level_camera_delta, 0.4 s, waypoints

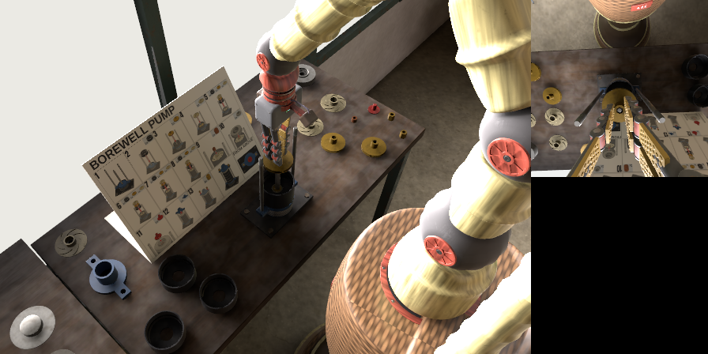R 24 834 681, 1 100 0, -67 0 -74, 18. Base. Camera 1060, 0 81 59, 100 1 0

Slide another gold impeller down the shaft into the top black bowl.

R499572501500500501482 B500500500
